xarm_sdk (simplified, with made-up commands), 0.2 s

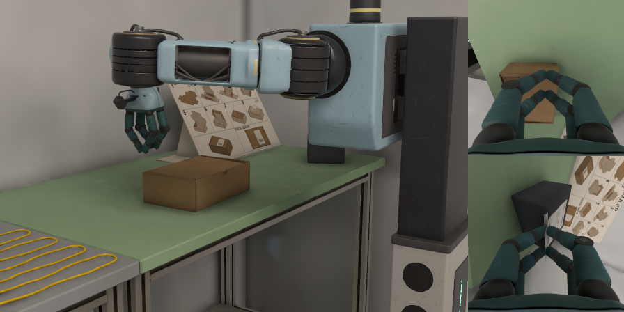R 312 -596 86, 88 7 -47, 45 23 86, 0, tips 19 -4 129, 19 8 130, -19 5 130, -19 -6 130. L 509 124 147, 0 -9 -100, 100 1 0, 0, tips 19 7 131, 19 -6 131, -19 -7 131, -19 5 131. Base. Camera -430 1226 417, 53 -82 -20, -84 -54 0
right.set_servo_cartesian([311.9, -595.8, 86.2, 118.8, 9.8, 100.1])
right.set_gripper_position(0)
right.move_thumb(18.6, -4.2, 129.0)
right.move_index(18.6, 7.6, 130.4)
right.move_middle(-18.6, 5.3, 129.7)
right.move_ring(-18.6, -6.4, 130.0)
left.set_servo_cartesian([509.2, 124.1, 147.4, -179.9, 5.4, 90.5])
left.set_gripper_position(0)
left.move_thumb(18.7, 6.9, 130.7)
left.move_index(18.6, -5.6, 131.3)
left.move_middle(-18.6, -7.4, 131.1)
left.move_ring(-18.6, 5.2, 131.0)
base.move(0.0, 0.0, 0.0)

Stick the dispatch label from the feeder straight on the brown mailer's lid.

right.set_servo_cartesian([308.4, -597.3, 114.1, 121.7, 10.9, 100.4])
right.move_thumb(18.6, 4.1, 124.6)
right.move_index(18.6, -9.6, 121.7)
right.move_middle(-18.6, -10.4, 121.4)
right.move_ring(-18.6, 10.2, 121.1)
left.set_servo_cartesian([507.6, 123.5, 148.5, -180.0, 5.4, 90.5])
left.move_thumb(18.7, 4.5, 129.8)
left.move_index(18.6, -0.3, 129.1)
left.move_middle(-18.6, -2.9, 129.1)
left.move_ring(-18.6, -0.6, 129.0)
base.move(0.0, 0.0, -0.1)
